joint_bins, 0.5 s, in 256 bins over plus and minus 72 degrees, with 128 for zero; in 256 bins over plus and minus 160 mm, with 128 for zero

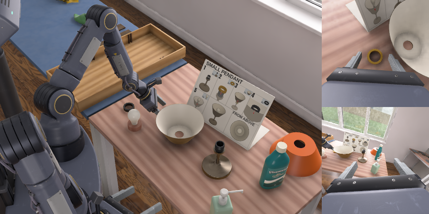R joints 64 -10 -9 150 71 79 2, 293 -259 338, 86 47 -17, 50 -80 34, 110. L joints 33 46 -6 111 132 22 0, 487 372 33, 61 -10 -79, -15 -99 0, 80. Torso joints 503. Base. Camera 210 -896 1323, 15 70 -70, 98 -21 0

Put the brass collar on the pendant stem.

128 128 128 128 128 128 128 255 126 132 126 125 131 131 126 186 128 128 128 128
